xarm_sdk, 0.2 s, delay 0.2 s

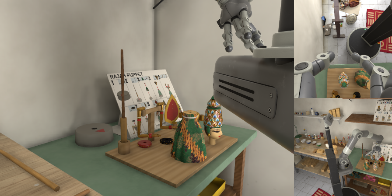R 483 -55 372, -40 -40 -83, -71 70 0, 39, tips 0 -32 176, 30 124 157, 0 30 178, -30 124 157. Base. Camera -254 296 347, 98 0 -19, 0 -100 0
arm.set_servo_cartesian([483.2, -54.8, 372.0, 179.8, -34.0, -134.5])
arm.set_gripper_position(219)
arm.move_thumb(0.0, -32.3, 175.8)
arm.move_index(30.3, 124.4, 157.0)
arm.move_middle(0.0, 30.2, 178.4)
arm.move_ring(-30.3, 124.4, 157.0)
base.move(0.0, 0.0, 0.0)

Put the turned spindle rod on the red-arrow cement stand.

arm.set_servo_cartesian([483.3, -53.7, 371.9, 179.9, -34.1, -134.5])
arm.set_gripper_position(221)
arm.move_thumb(0.0, -32.8, 175.9)
arm.move_index(30.3, 124.5, 156.9)
arm.move_middle(0.0, 30.6, 178.6)
arm.move_ring(-30.3, 124.5, 156.9)
base.move(0.0, 0.0, 12.0)
